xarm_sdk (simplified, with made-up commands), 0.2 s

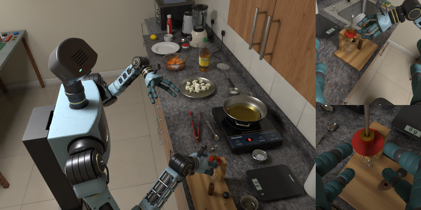R 527 -93 199, 65 42 -63, 55 -84 1, 35, tips 19 -26 131, 19 26 131, -19 26 131, -19 -26 131. L 395 169 396, 39 -84 -37, -85 -48 22, 112, tips 19 66 131, 19 -66 131, -19 -66 131, -19 66 131. Base. Camera 250 -749 1082, 9 78 -62, 99 -16 -6
right.set_servo_cartesian([527.0, -93.1, 199.4, 179.3, -50.9, 33.8])
right.set_gripper_position(270)
right.move_thumb(18.6, -25.9, 131.0)
right.move_index(18.6, 25.7, 130.9)
right.move_middle(-18.6, 26.3, 130.8)
right.move_ring(-18.6, -26.4, 130.7)
left.set_servo_cartesian([394.7, 169.5, 396.1, 149.4, -64.7, -32.0])
left.set_gripper_position(850)
left.move_thumb(18.6, 66.1, 131.0)
left.move_index(18.6, -66.2, 131.0)
left.move_middle(-18.6, -66.2, 131.0)
left.move_ring(-18.6, 66.1, 131.0)
base.move(0.0, 0.0, 0.0)

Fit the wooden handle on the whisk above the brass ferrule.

right.set_servo_cartesian([527.1, -110.3, 164.4, 179.5, -48.6, 44.7])
right.set_gripper_position(271)
right.move_thumb(18.6, -26.0, 130.9)
right.move_index(18.6, 25.0, 130.9)
right.move_middle(-18.6, 26.5, 130.7)
right.move_ring(-18.6, -25.7, 130.8)
left.set_servo_cartesian([395.7, 169.1, 395.9, 149.5, -64.7, -32.1])
base.move(-0.1, 0.1, 0.0)
